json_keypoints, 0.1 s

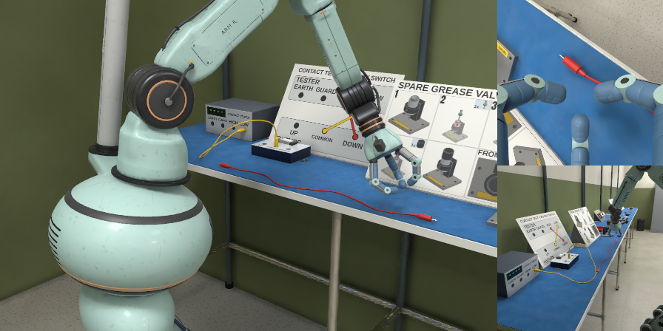R 514 -134 66, 24 -52 -82, -30 76 -57, 30, tips 0 -23 132, 20 11 133, -20 12 132. Base. Camera -330 -1081 513, 40 86 -30, 91 -42 0
{"arm": {"points": [485.2, -71.6, 164.7, 521.9, -152.6, 80.3, 506.6, -114.4, 51.8], "thumb": [0.0, -23.0, 132.4], "index": [20.3, 11.3, 132.8], "middle": [-19.7, 11.7, 132.4]}, "base": [0.0, 0.0, 0.000]}

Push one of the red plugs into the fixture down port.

{"arm": {"points": [486.8, -74.3, 158.6, 524.3, -155.2, 74.5, 506.9, -117.6, 45.7], "thumb": [0.0, -23.8, 132.6], "index": [20.4, 11.3, 132.8], "middle": [-20.0, 12.0, 132.5]}, "base": [0.2, 0.1, 0.000]}
